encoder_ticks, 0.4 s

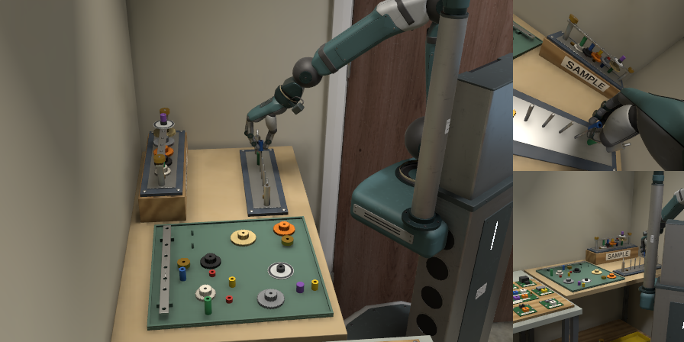R joints -36 -5 133 14 0, 395 262 896, 0 0 -100, 81 59 0, 6, tips 15 36 124, 24 56 125, 6 57 125. Torso joints 470. Base. Camera -689 1231 1641, 65 -57 -49, -66 -75 0
1639,1994,3564,2210,2049,6,15,36,124,24,56,125,6,57,125,470,0,0,2048

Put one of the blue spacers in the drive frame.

1639,2003,3568,2198,2049,0,15,41,122,23,53,125,6,54,124,470,0,0,2048
